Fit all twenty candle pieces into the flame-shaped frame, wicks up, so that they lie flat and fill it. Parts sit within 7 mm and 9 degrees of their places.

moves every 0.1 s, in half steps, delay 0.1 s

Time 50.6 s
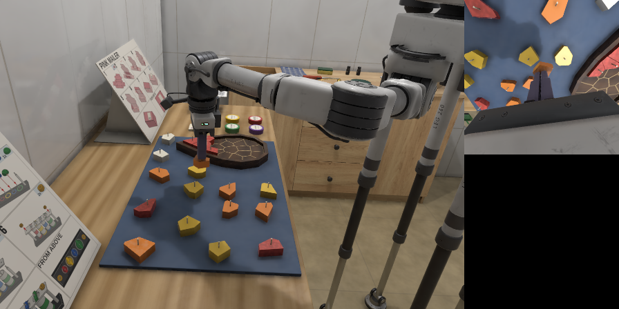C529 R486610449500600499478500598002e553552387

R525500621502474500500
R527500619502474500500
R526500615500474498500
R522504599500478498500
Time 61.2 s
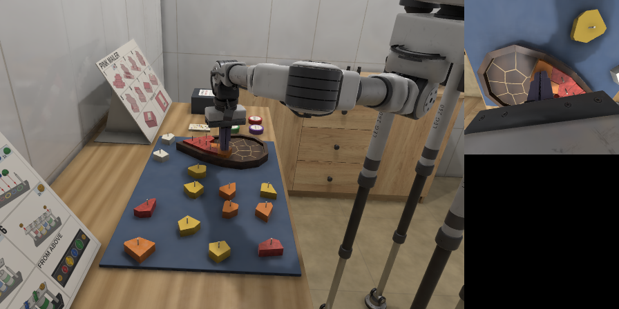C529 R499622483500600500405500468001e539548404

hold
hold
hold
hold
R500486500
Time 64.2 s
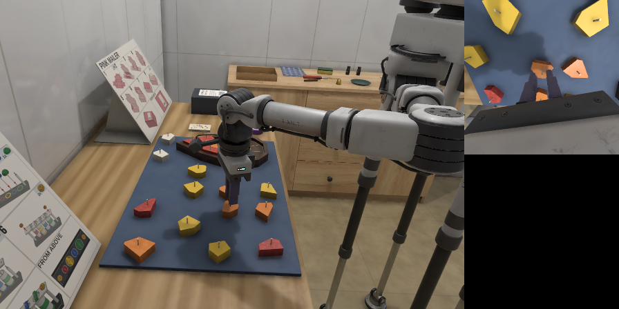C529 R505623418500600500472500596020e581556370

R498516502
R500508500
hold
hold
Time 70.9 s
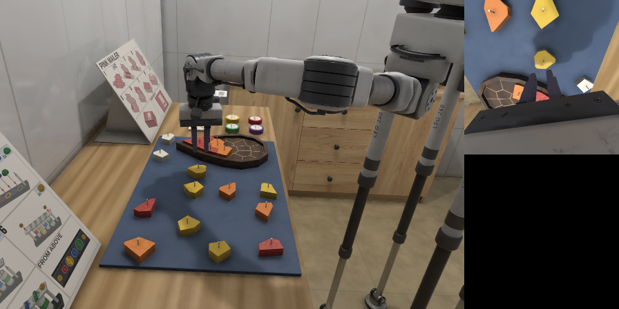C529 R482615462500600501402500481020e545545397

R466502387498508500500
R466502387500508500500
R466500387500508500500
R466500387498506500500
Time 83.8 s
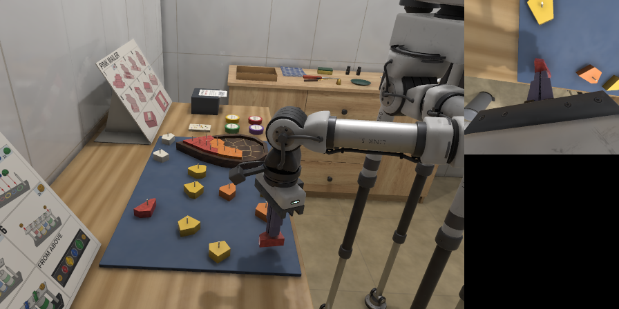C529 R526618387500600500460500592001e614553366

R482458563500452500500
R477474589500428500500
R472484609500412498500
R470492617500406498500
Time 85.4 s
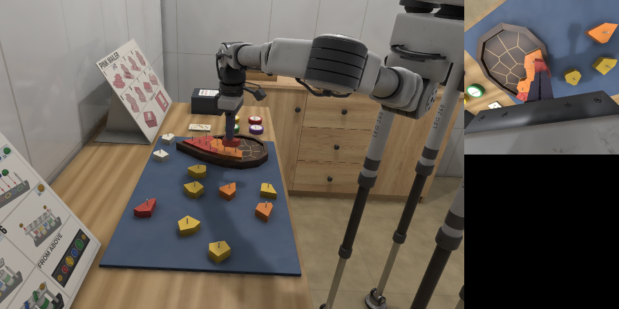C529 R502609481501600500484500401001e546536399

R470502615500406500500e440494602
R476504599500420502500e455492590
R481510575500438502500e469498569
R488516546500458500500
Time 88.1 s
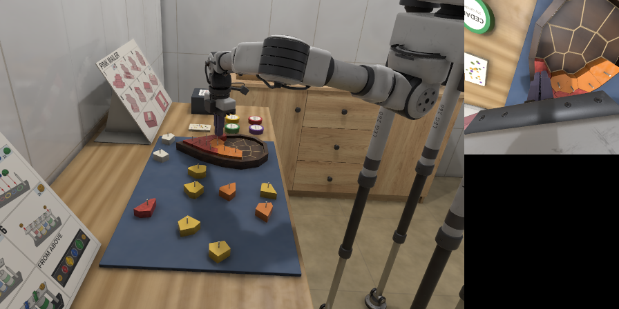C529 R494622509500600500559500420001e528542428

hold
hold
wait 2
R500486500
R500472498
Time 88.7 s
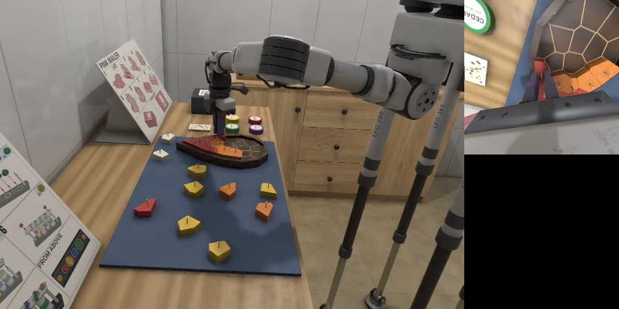C529 R494622509500600500559500420013e528542428

R498468492
R495472484500500500507
R491482466
R486492448
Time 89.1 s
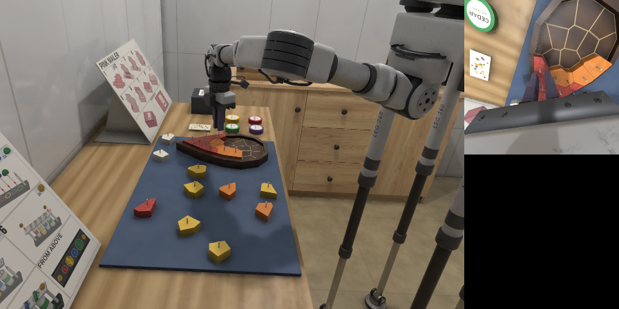C529 R493616507500600500559500420013e529539426

R481496427
R477498409
R474500401
R474502401
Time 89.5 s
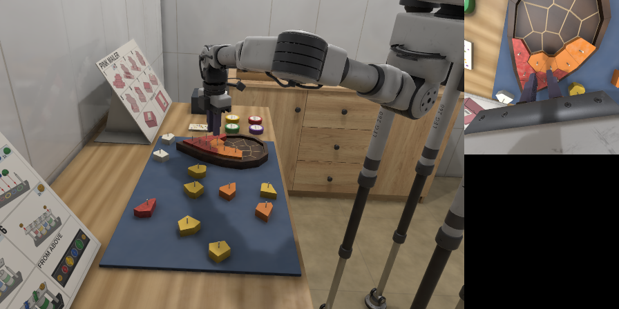C529 R490615492500600500559500420020e534538416

R474506401
R474510403
R479518419
R484522439
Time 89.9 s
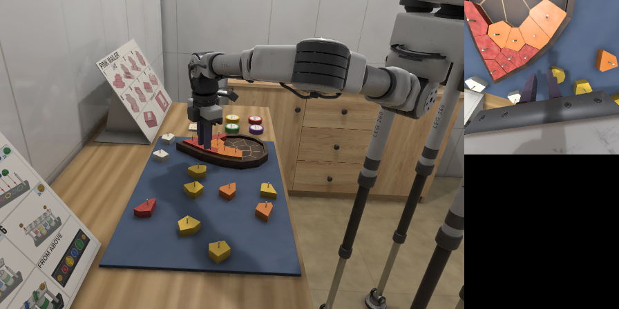C529 R484616471500600500559500420020e541539403

R490524460
R495522476
R498514490
R498506498
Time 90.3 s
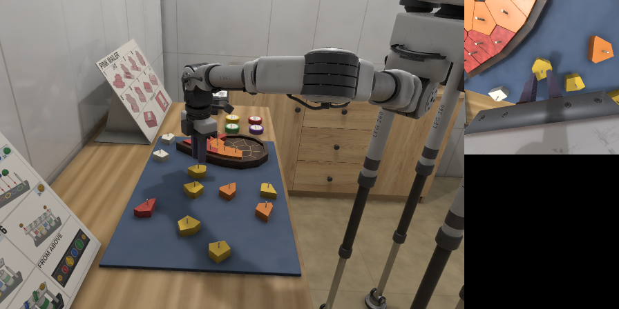C529 R482621461500600500559500420020e544542399

R500502500
hold
hold
hold
R500512500
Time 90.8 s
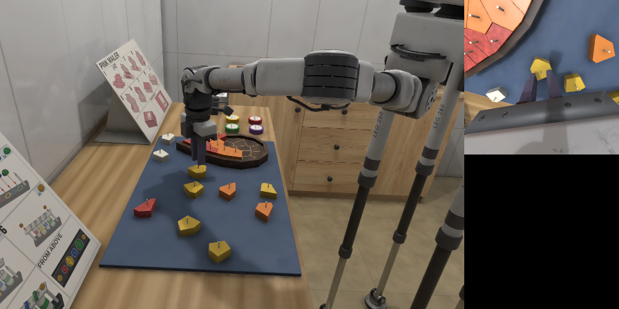C529 R482622461500600500559500420020e544542399

R500524502
R500524502
R500516502
R500508500
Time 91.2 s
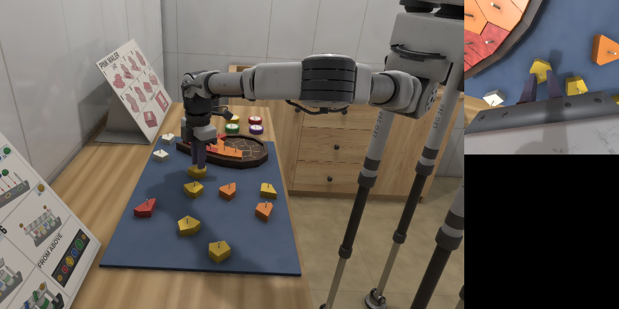C529 R481625461500600500559500420020e543544399

hold
hold
R500500500500500500480
hold
hold
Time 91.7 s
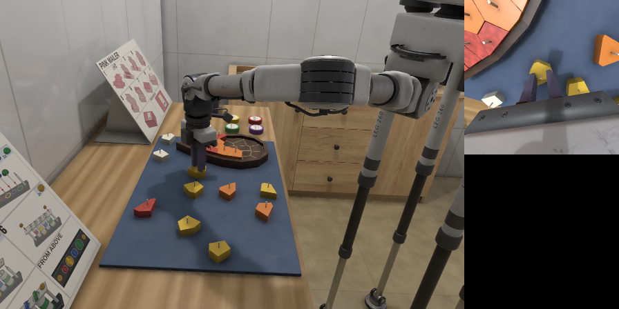C529 R481626461500600500559500420020e543545399

hold
hold
hold
hold
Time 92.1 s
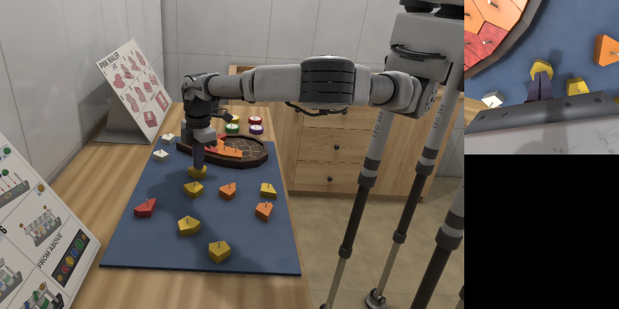C529 R481626461500600500559500420002e543545399

hold
R500484500
R500468500500502500500
R502448504500508500500
R506438510500516500500
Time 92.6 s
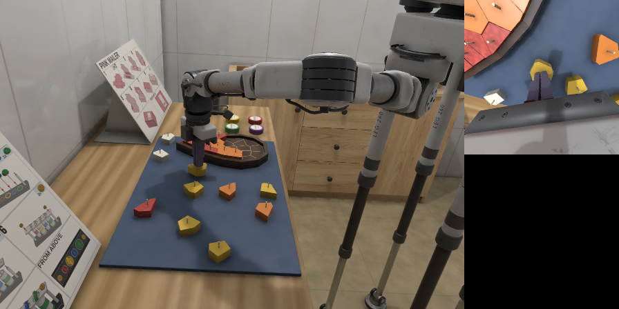C529 R481623461500600500559500419002e544543399

R513444518500532500500
R521460529500550500500
R530476543500572500500
R536488555502588500500
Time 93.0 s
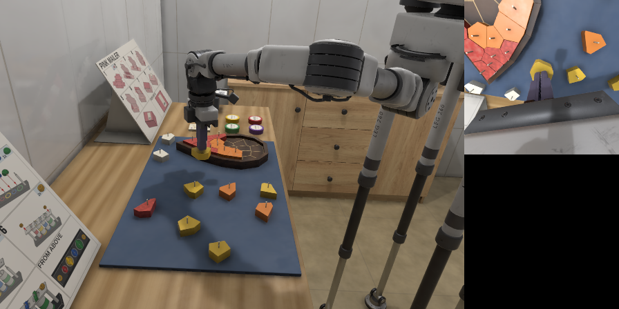C529 R484612465500600500538500408002e545538399

R538496559502596500500
R538498559500598500500
R540500559500598500500
R540500559502598500500
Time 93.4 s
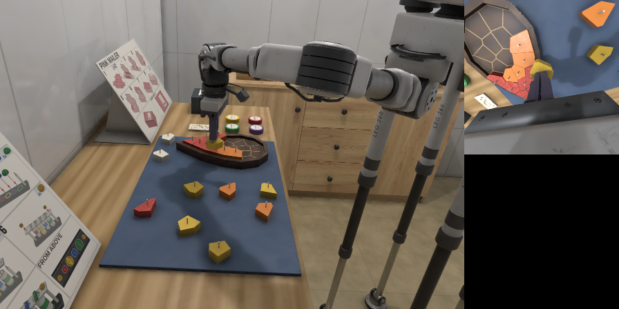C529 R492610477500600500471500404002e542540402

R540500557502596500500
R538500557502594500500
R532504549500580500500
R525510537500562500500
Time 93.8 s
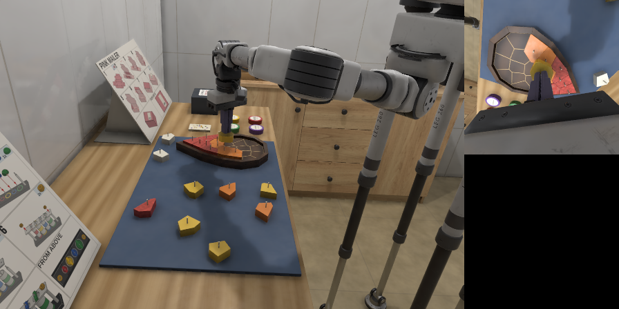C529 R501610489500600500415500448002e538543407

R517516523500542500500
R509522514500524500500
R504520506
R502516502
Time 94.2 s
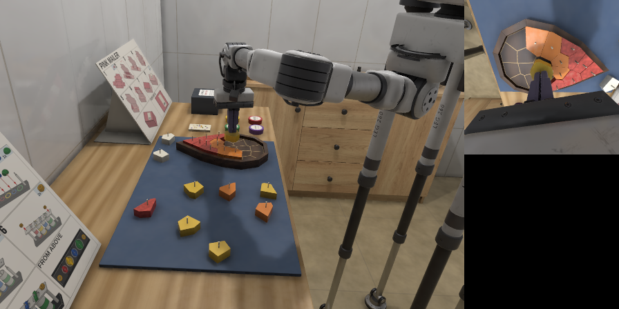C529 R505613495500600500402500479002e535546410

R500508500
R500504500
hold
hold
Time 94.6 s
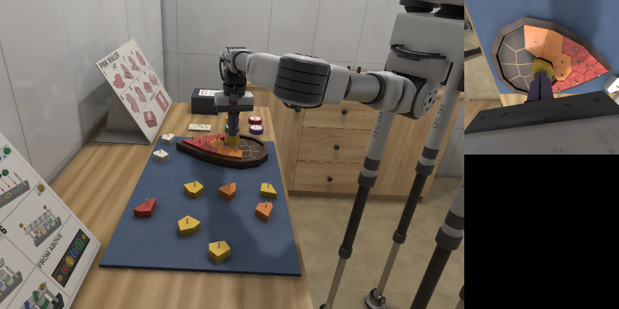C529 R505616495500600500402500480002e534547411

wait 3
R498502500
R498506500
R500514500
R500520500
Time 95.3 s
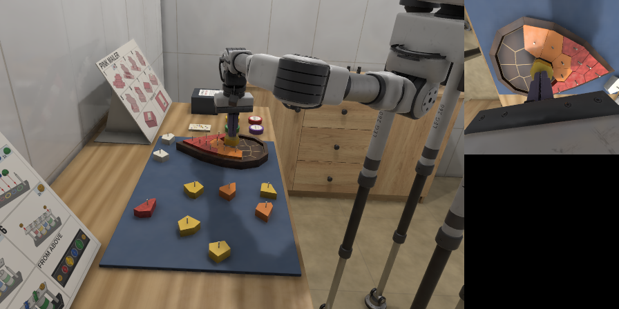C529 R505617495500600500402500480002e534547411

R498524498
R496524496e498518498
R498518498e500516494
R498510498500500500511
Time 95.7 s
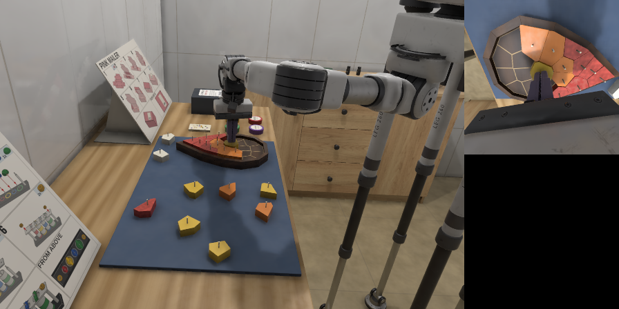C529 R504622495500600500402500480002e534550411

hold
hold
hold
hold
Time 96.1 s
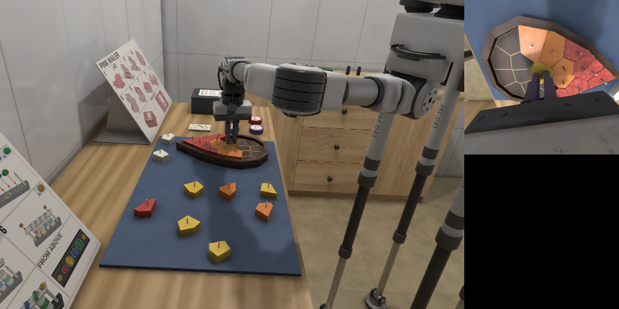C529 R504622495500600500402500480013e534551410

hold
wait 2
R500486500
R500472498
R500468492500498500500
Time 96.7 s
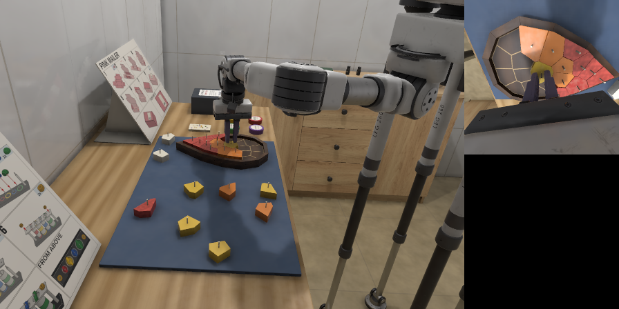C529 R504620495500600500402500480013e534550410

R499472482500496500508
R498480460500494500500
R496488436500490500500
R495496408500486500500
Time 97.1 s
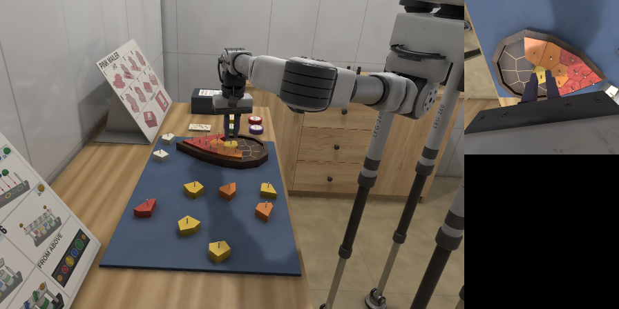C529 R504615489500600500403500476021e537547407

R496500386500484500500
R495500378500482500500
R493498378500482500500
R493500378500482500500
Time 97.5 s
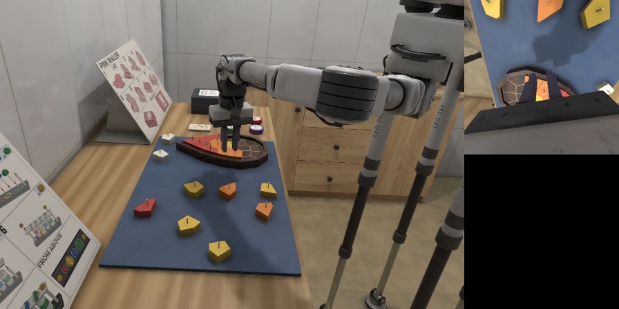C529 R503615464500600500407500464021e550547391

R495500378500482500500
R495500378500482500500
R493500378498482500500
R493502378498480500500
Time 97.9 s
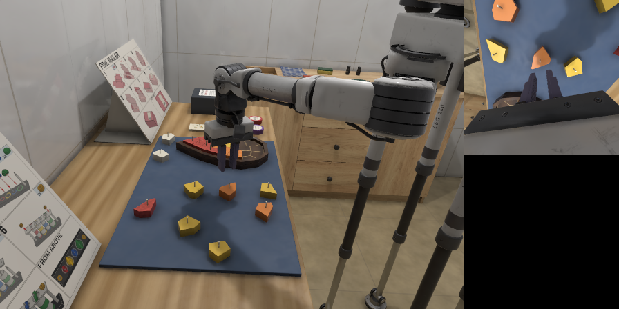C529 R502615438500600501412500452021e567547378

R493502378498482500500
R493500378500482500500
R493500378500482500500
R495506378500482500500
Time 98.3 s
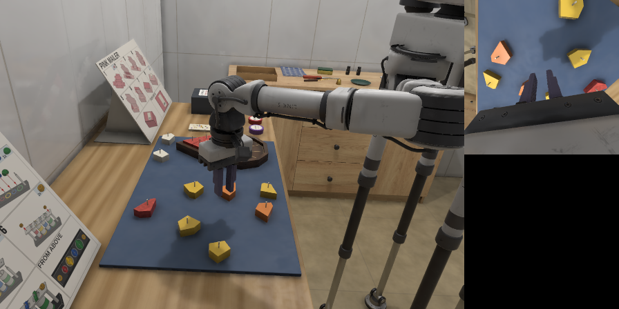C529 R500615411500600500420500440021e580548372

R496512382498482500500
R494518400498484500500e520518491
R495522424498488500500e512522494
R498524450500492500500
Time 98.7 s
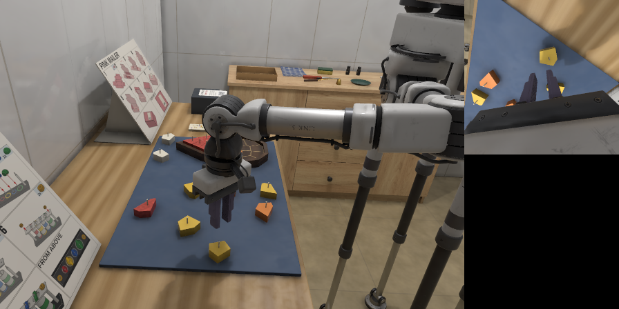C529 R499618388500600500428500431021e587550369

R499520472500496500500
R498514488
hold
hold
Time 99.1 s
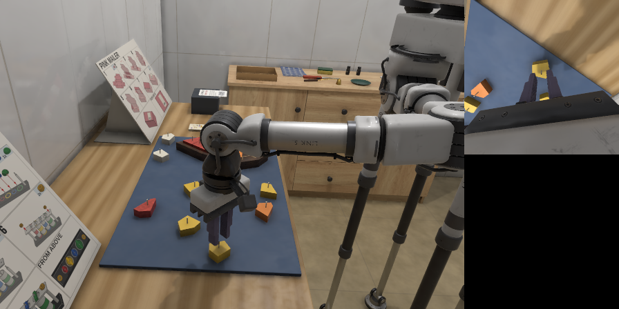C529 R499622382500600500430500429021e588554368

hold
hold
R500514500
R500526502
R500524502
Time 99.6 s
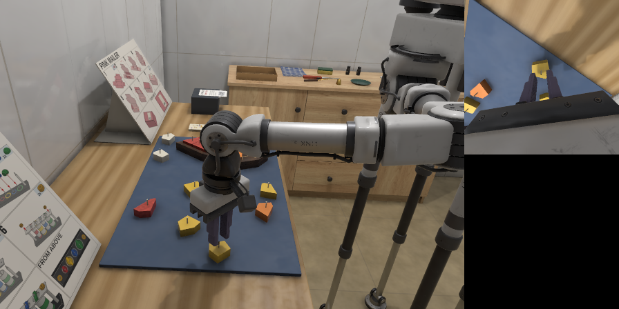C529 R499622382500600500430500429021e588554368

R500516500
hold
hold
R500500500500500500479
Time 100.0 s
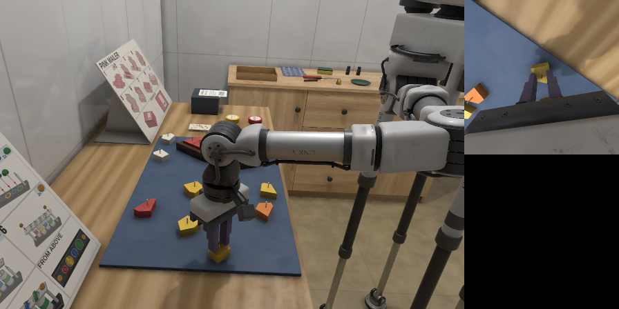C529 R499626383500600500430500429021e588556368

hold
hold
hold
hold
hold
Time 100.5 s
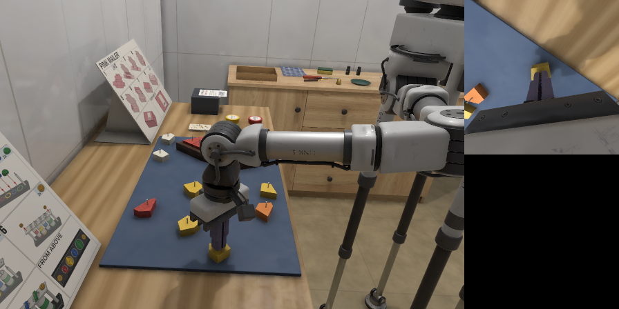C529 R499626383500600500430500429002e588556368

hold
hold
R500484500
R500466502
R500448508500506500500
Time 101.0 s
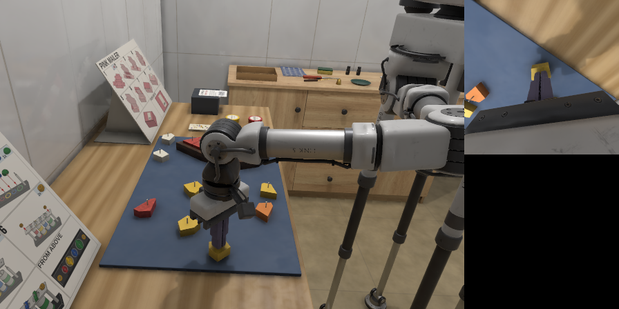C529 R499624383500600500430500429001e588555368

R501440518500514500500
R501444538500528500500
R502458562500544500500
R501476590500562500500
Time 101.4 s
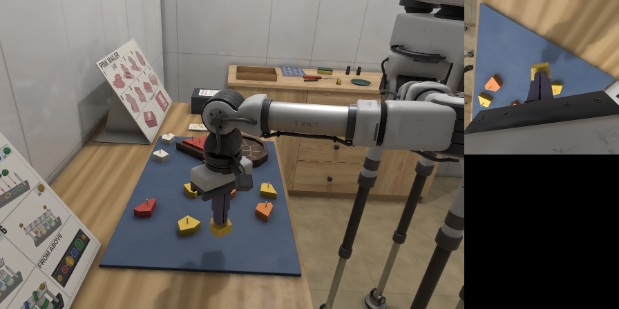C529 R499613389500600500419500441001e588550369

R502488610500576500500
R502496618500584500500
R504498618500584500500
R505500620502584500500
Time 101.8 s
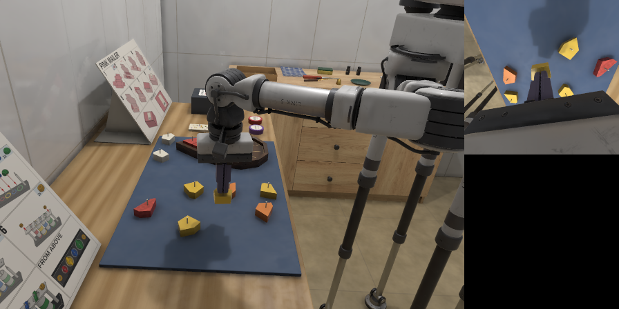C529 R500610412500600499400500494001e582548371

R503500620502584500500
R502500618500584500500
R502500618500584500500
R502500618502584500500
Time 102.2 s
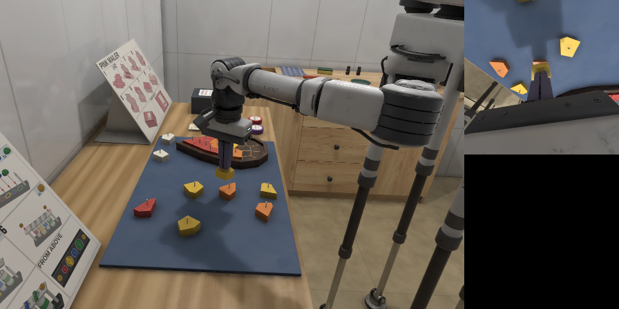C529 R500610438500600499416500554001e569549376

R502500618502582500500
R504500618500582500500
R504500618500584500500
R502500618502584500500
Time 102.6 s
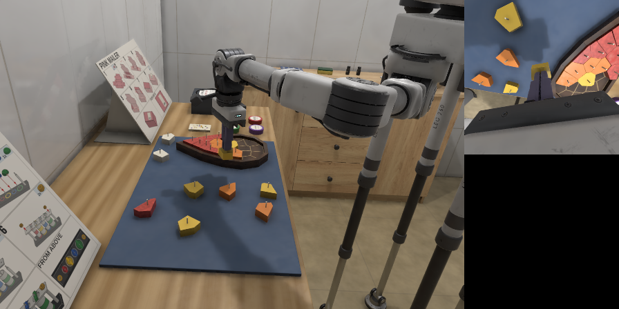C529 R501610464500600499464501593001e553551387

R502500618502584500500
R502500618502584502500
R502500614502582502500
R502504598500570500500
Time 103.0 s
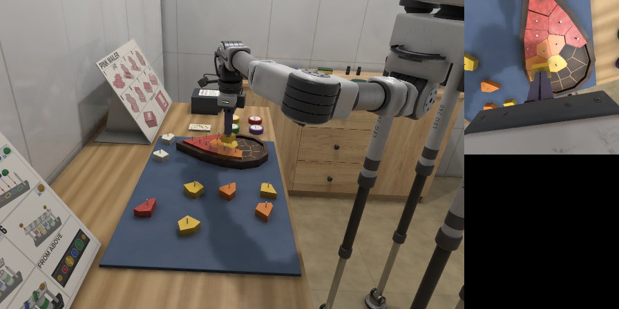C529 R502610489500600500526500597001e538552403

R503510576500554500500
R502518548502534500500
R501522526502518502500
R500520510500508502500
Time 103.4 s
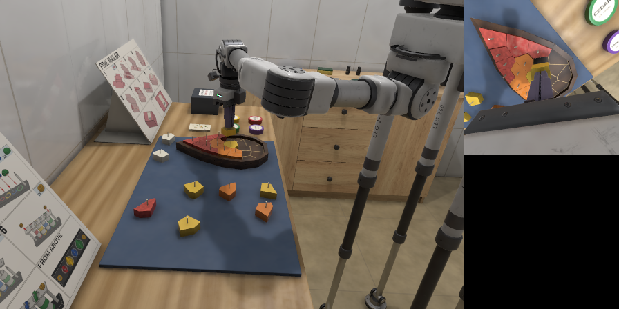C529 R502613504500600500558500582001e530555417

R500516504
hold
R500504498
hold
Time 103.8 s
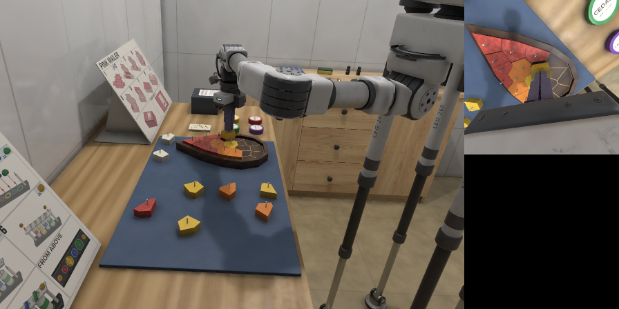C529 R502616505500600500559500580001e529556418

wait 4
R498502502
R498506504
R498514502
R500520500
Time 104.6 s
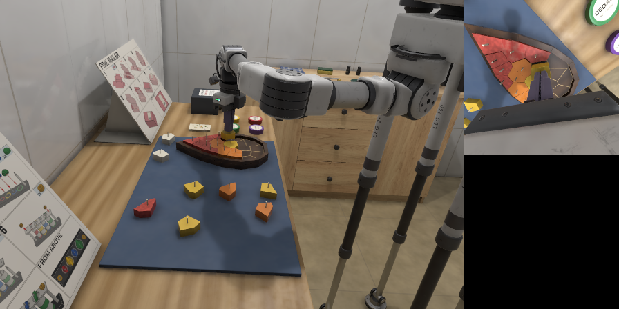C529 R502617505500600500559500581001e529557418

R498524498
R498522496
R498516496
R498510498
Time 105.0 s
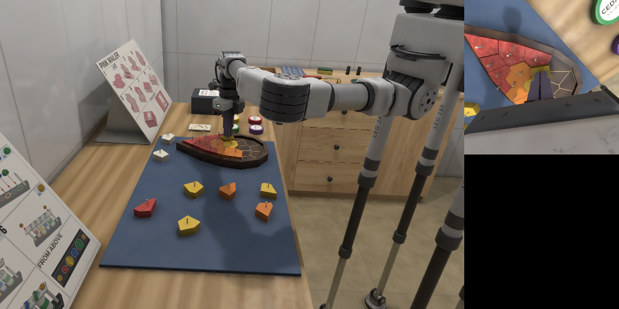C529 R501621504500600500559500581001e529559418

R500506500
hold
hold
hold
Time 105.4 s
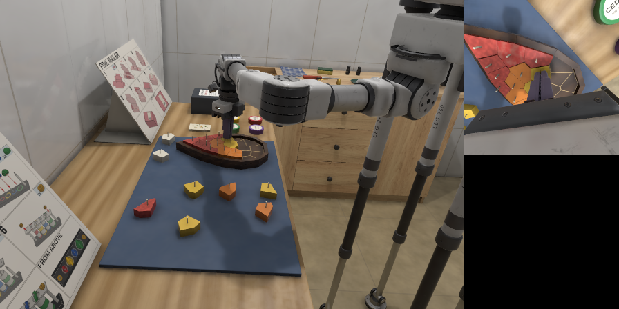C529 R501623504500600500559500581001e529560418

R500500500500502500512
hold
hold
hold
hold
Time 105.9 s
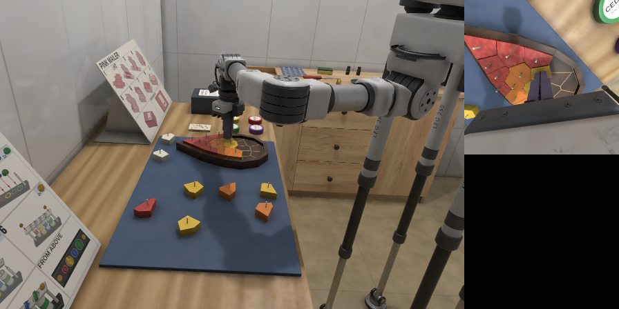C529 R501623504500600500560500580005e529560418

hold
R500492500
R500478500
R500470496500498500500
